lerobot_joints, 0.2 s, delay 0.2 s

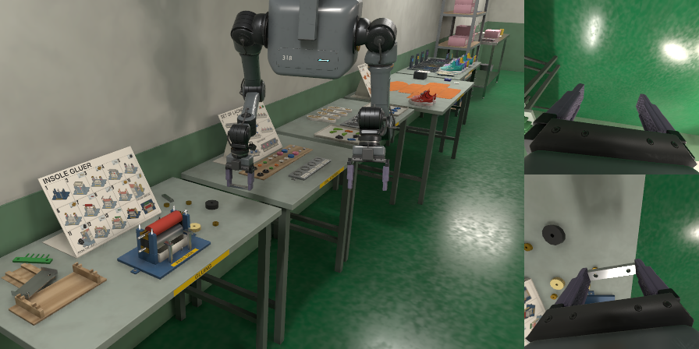R joints -40 6 -10 122 13 -81 3, 189 -217 163, 0 0 -100, 7 100 0, 80. L joints -11 6 0 126 1 -95 -1, 417 280 328, 34 8 -94, 2 100 10, 94. Torso joints 714. Base. Camera 1787 349 908, -89 -26 -38, -29 96 2
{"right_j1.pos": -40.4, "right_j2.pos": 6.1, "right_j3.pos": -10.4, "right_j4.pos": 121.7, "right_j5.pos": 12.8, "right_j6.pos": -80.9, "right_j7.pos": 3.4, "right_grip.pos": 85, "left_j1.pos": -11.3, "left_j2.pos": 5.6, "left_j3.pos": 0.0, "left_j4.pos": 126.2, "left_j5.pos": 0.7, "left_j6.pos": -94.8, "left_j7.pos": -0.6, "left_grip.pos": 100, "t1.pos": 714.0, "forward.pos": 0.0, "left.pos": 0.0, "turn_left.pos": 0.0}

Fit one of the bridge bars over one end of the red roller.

{"right_j1.pos": -26.7, "right_j2.pos": -2.0, "right_j3.pos": 3.3, "right_j4.pos": 114.4, "right_j5.pos": 8.7, "right_j6.pos": -87.7, "right_j7.pos": -4.6, "right_grip.pos": 70, "left_j1.pos": -11.3, "left_j2.pos": 5.7, "left_j3.pos": -0.1, "left_j4.pos": 126.2, "left_j5.pos": 0.7, "left_j6.pos": -94.8, "left_j7.pos": -0.5, "left_grip.pos": 100, "t1.pos": 714.1, "forward.pos": 0.1, "left.pos": -0.1, "turn_left.pos": 0.0}
